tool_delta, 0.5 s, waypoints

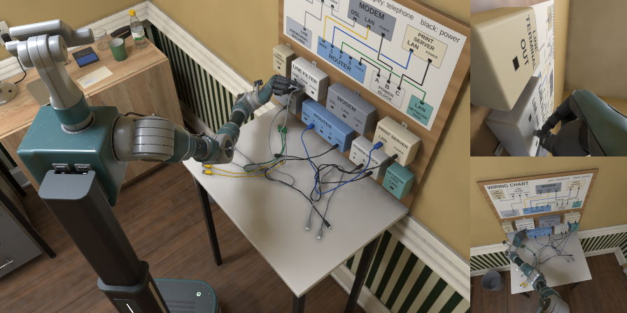R 141 992 1144, 96 -3 -29, -5 -100 -6, 0, tips 13 38 124, 16 56 126, 7 45 63, -10 43 56, -22 42 51. Base. Camera 1248, -6 76 65, 100 8 0

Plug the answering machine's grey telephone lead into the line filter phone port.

R504497505500500500500t508533483i507465480m500500500r500500500l501499500 B500500500
